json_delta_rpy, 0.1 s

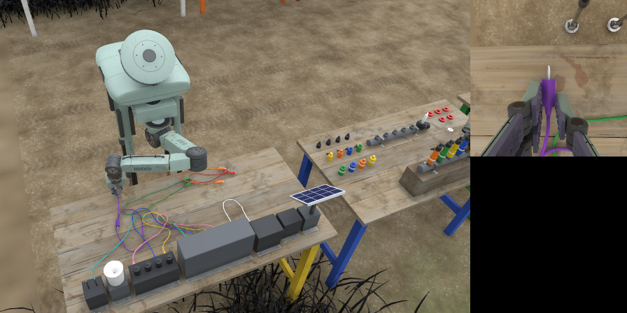R 408 -279 881, -19 -4 -98, 2 100 -4, 14. Base. Camera 1718 -379 2399, -62 35 -71, 42 90 7

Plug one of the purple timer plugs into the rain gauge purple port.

{"arm": {"position": {"x": 2.2, "y": -9.8, "z": 0.2}, "rotation": {"roll": 0.1, "pitch": -0.3, "yaw": 8.3}, "grip": 0.00}}
